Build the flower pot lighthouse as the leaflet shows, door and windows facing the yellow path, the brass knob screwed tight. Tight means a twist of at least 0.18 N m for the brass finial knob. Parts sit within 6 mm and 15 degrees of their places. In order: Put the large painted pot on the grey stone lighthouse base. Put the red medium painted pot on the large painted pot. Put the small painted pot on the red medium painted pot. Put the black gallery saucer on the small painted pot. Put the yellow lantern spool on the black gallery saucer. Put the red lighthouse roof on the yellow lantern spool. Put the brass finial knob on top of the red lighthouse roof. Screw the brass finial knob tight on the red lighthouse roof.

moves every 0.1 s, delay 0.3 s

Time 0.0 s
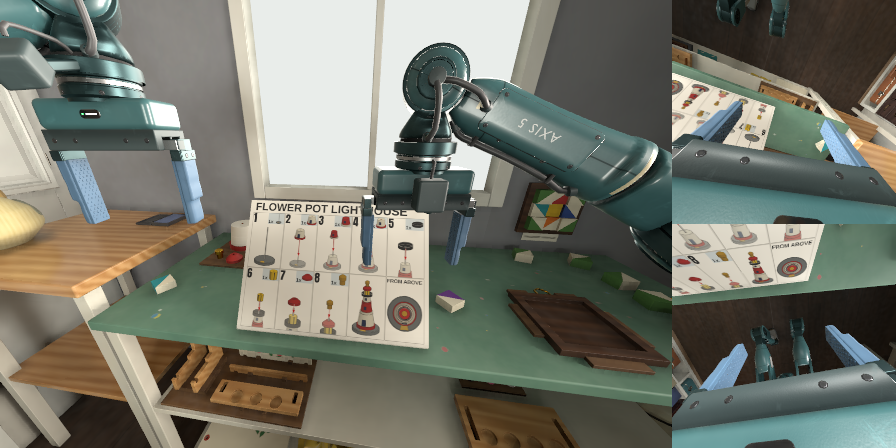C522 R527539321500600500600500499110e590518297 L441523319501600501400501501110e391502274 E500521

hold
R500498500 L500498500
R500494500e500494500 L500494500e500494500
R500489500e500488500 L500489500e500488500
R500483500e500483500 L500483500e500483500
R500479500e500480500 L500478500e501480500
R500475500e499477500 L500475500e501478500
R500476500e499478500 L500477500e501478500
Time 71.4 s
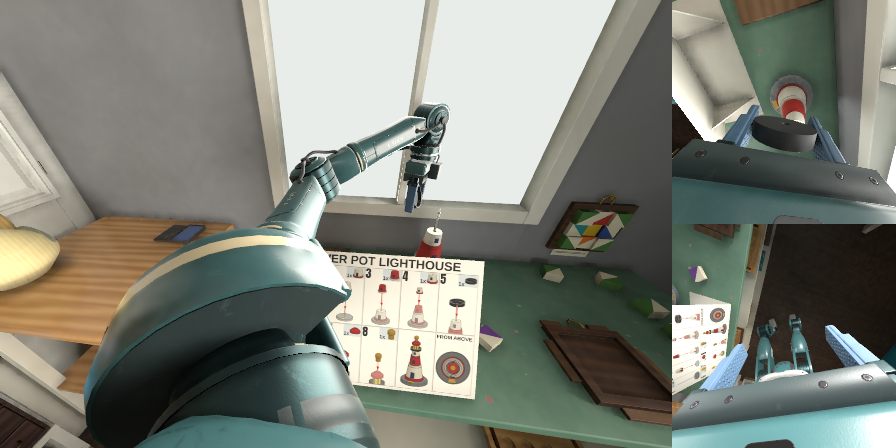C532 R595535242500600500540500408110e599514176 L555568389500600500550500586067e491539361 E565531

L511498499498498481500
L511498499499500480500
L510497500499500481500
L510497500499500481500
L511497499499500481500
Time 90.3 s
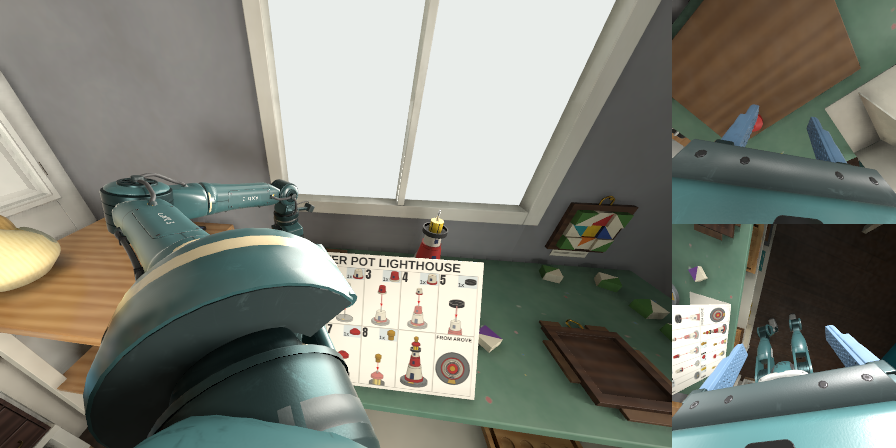C532 R595536242500600500540500408110e599515175 L461617392501600500553500415068e420540332 E565531

L469516500
L482509500
hold
hold
hold
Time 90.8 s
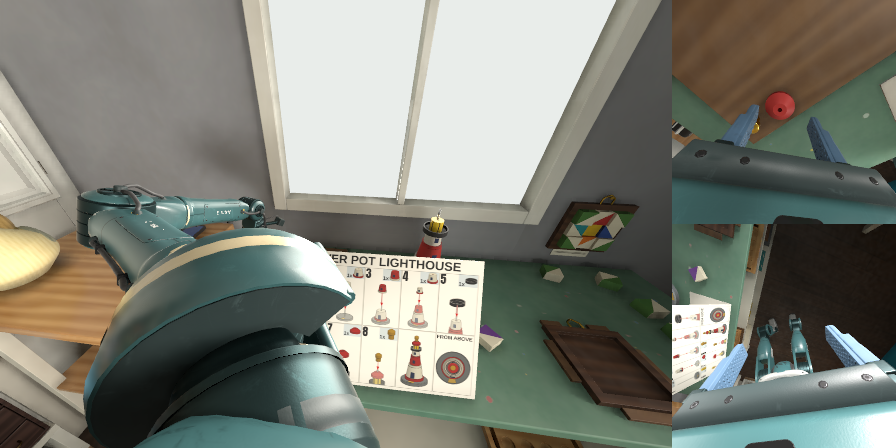C532 R595535242500600500540500408110e599514176 L439628392501600500550499414068e417542328 E565531

hold
L500500500500501500500
L500502500
L500509500
L501518500
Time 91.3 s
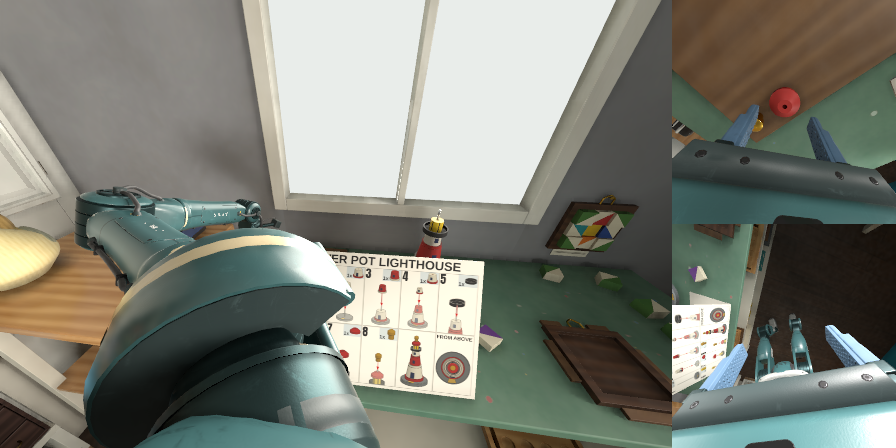C532 R595535242500600500540500408110e599514176 L438628392500600500550500413068e417542328 E565531

L501524499
L500525499
L500522500e504509504
L500516501e503509503
L500509500
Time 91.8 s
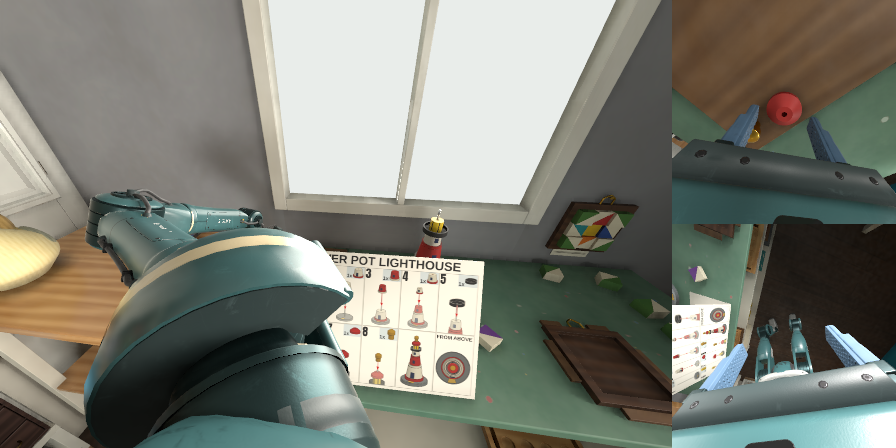C532 R595535242500600500540500408110e599514176 L439638392500600500550499413068e419544331 E565531

hold
hold
L500500500500500500495
hold
hold
L500500500500500500495
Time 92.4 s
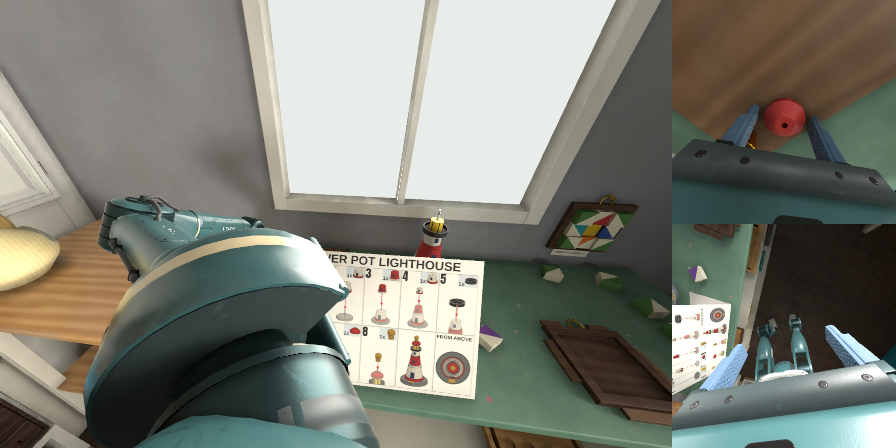C532 R595535242500600500540500408110e599514176 L439642392500600500550500413068e420547332 E565531

hold
L500500500500500500495
hold
L500500500500500500495
hold
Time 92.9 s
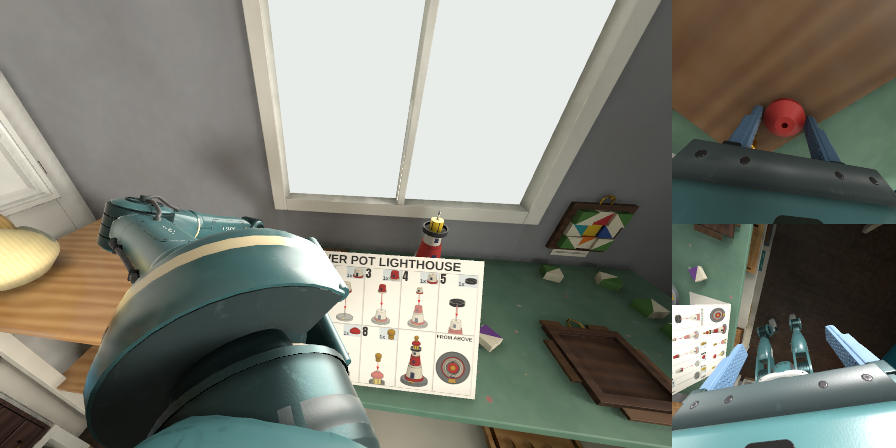C532 R595535242500600500540500408110e599514176 L439642392500600500550500413054e420547332 E565531

hold
L500500500500500500495
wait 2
L500493500
L502485500
L511475502501500500500
L523467506501501499500
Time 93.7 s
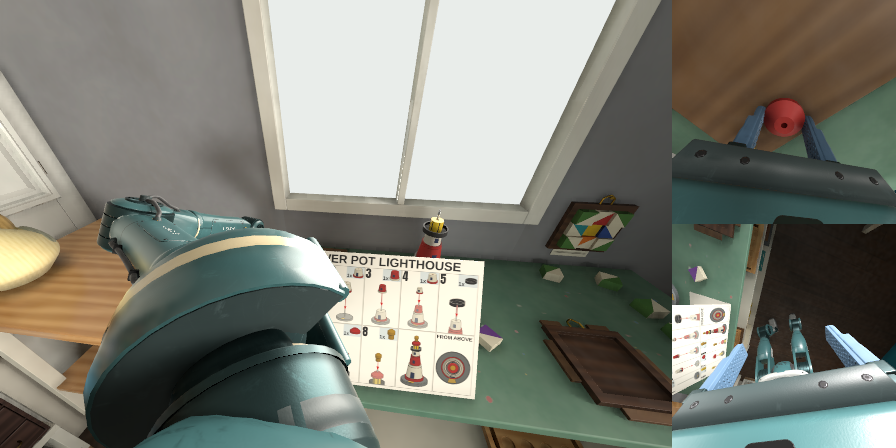C532 R595535242500600500540500408110e599514176 L439642392500600500550500413051e420547332 E565531

L535466510501502497500e502494503
L543471512502503496500e506499509
L547473513502503496500e509499512
L548473513502503496500e511499515
L549473513502503495500e512500515
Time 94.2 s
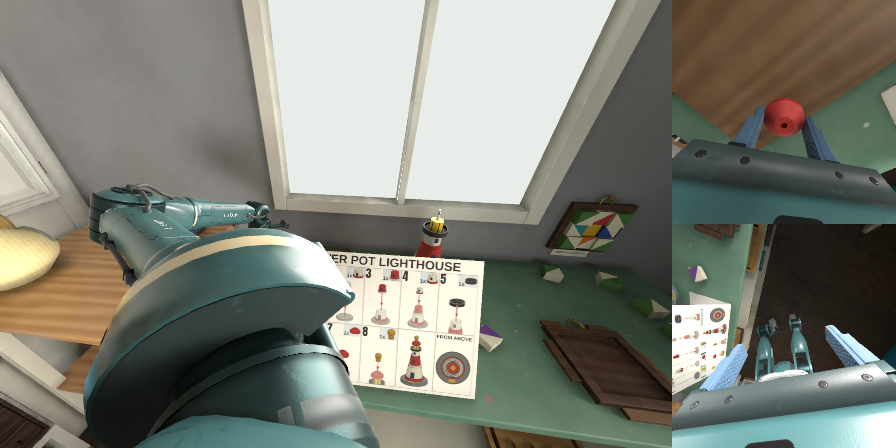C532 R595535242500600500540500408110e599514176 L450626395503600502548500412051e420542332 E565531

L547474512502502495500e514501516
L547473513502502496500e517501518
L548473513502503496500
L547473513502503495500
L547473513502502495500
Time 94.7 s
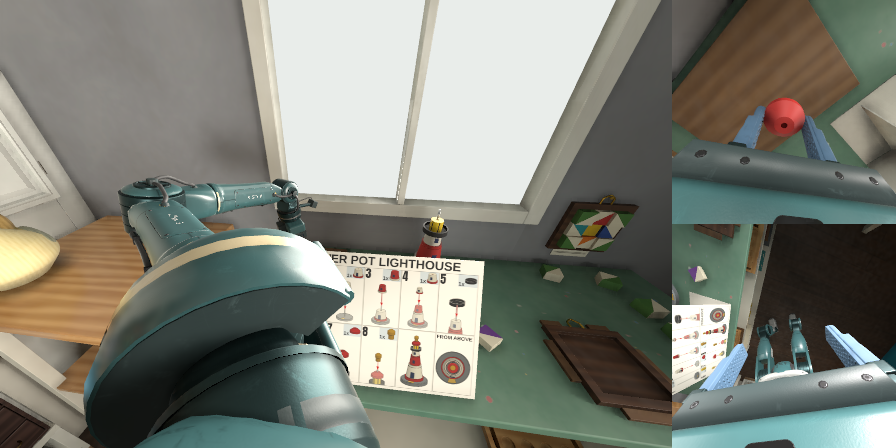C532 R595535242500600500540500408110e599514176 L476612402512599506544500410051e428542341 E565531

L547473513502502496500
L548473513502503496500
L547474512502503496500
L547473511502503496500
L547473509502502496500
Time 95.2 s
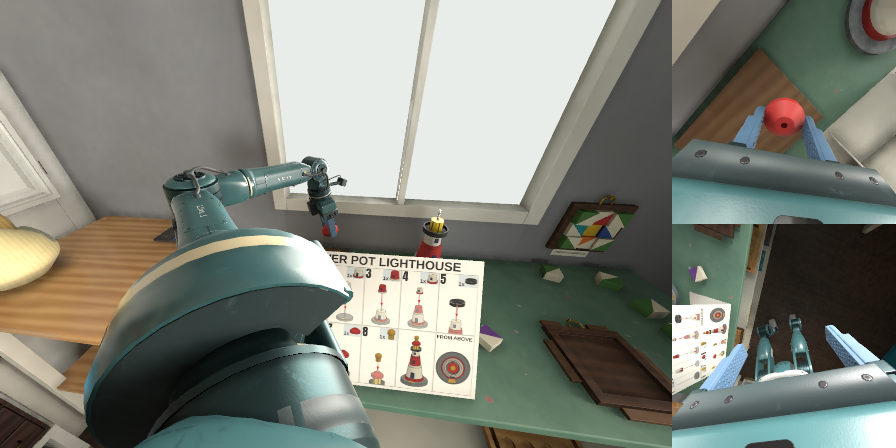C532 R595535242500600500540500408110e599514176 L502597409520598508539500408051e441542351 E565531

L549473505501502497500
L548475499501503500500
L548476493500503502500
L547477486499503504500e542490508
L544479480498503505500e541487506
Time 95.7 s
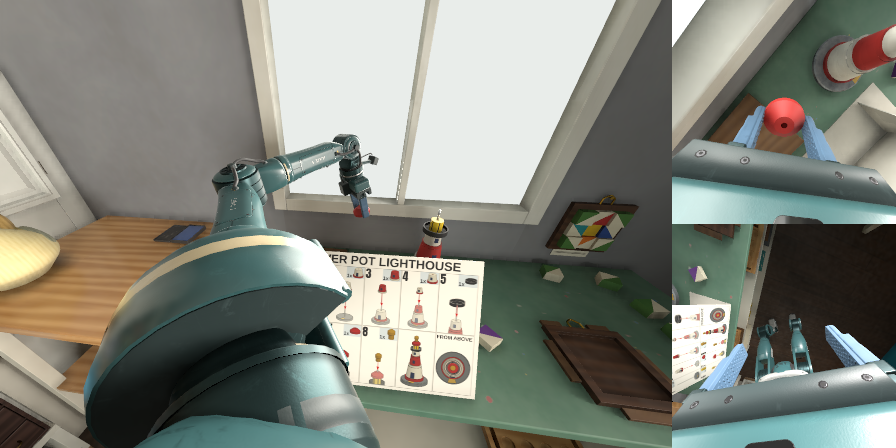C532 R595535242500600500540500408110e599514176 L525584413526596509535500406051e456541358 E565531

L541481473498503507500
L538484468497503510500
L536486463496503512500
L533488463496503511500
L525491470497502509500
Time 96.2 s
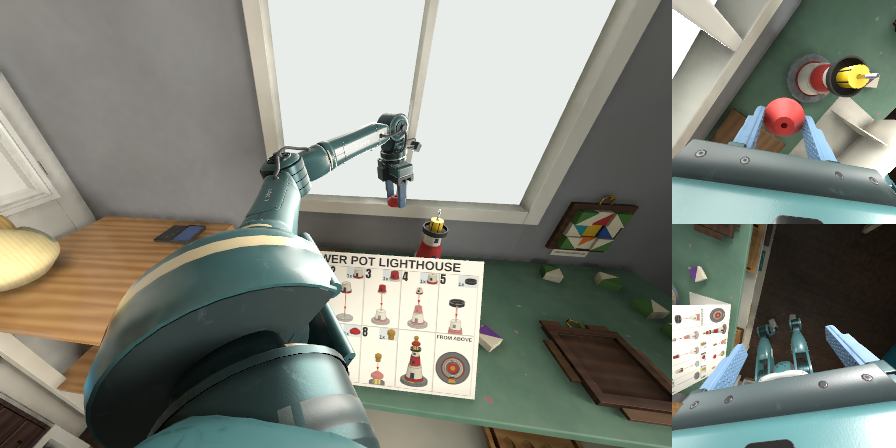C532 R595536242500600500540500408110e599514175 L550572404518598506530500405051e479536362 E565531

L516494480498501506500
L507497491
L502499497
L500500500500500500500
L500500500
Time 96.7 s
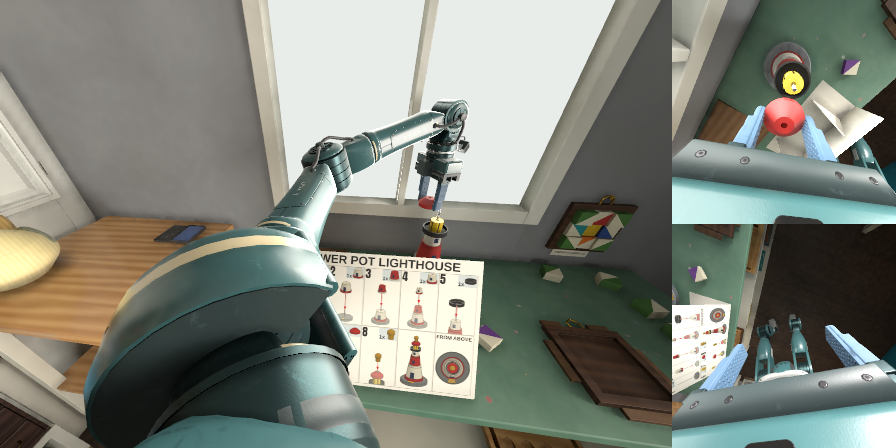C532 R595535242500600500540500408110e599514176 L565566387500600500526500403051e499532359 E565531

L501500500
L504500501
L509500503
L516502505
L520503506
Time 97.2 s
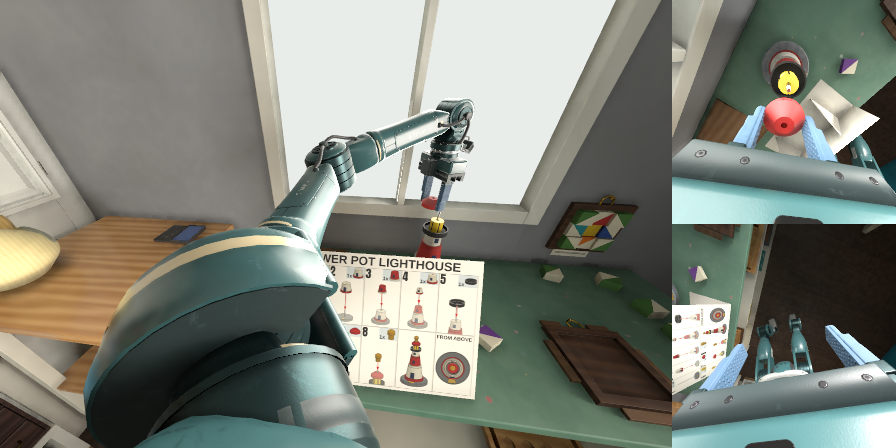C532 R595535242500600500540500408110e599514176 L566566386500600500526500403051e499531359 E565531

L515507504
L507510501
L501509501
L500509501
L500517500
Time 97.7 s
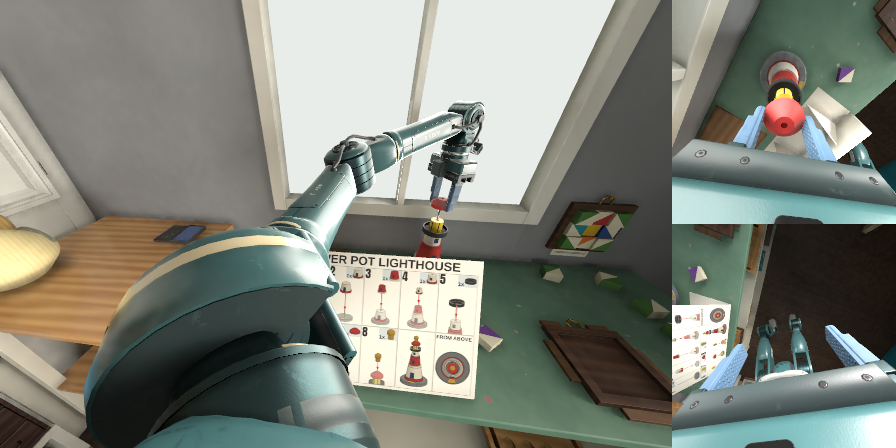C532 R595535242500600500540500408110e599514176 L573568389500600500526500403051e508531356 E565531

L500524500
L499519500
L500510500
L501504500
L500502500500500500518
